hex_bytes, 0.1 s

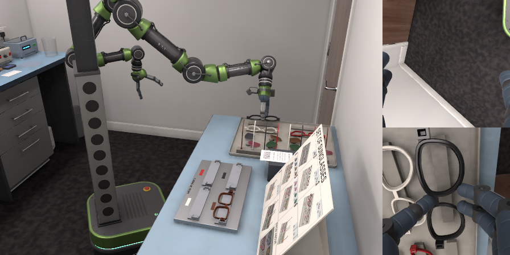R 331 698 1523, 3 100 0, 29 -1 96, 26, tips 0 -22 145, 12 21 147, -12 20 146. L -255 734 1993, 53 84 0, -84 53 -7, 126, tips 0 75 145, 12 -74 147, -12 -74 147. Base. Camera 1652, -1 44 90, 100 2 0

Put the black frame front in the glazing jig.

85479A7AA78A6CF8F6E98800800800800800800800800800800800800800800800000800800800800800800800800800800800800
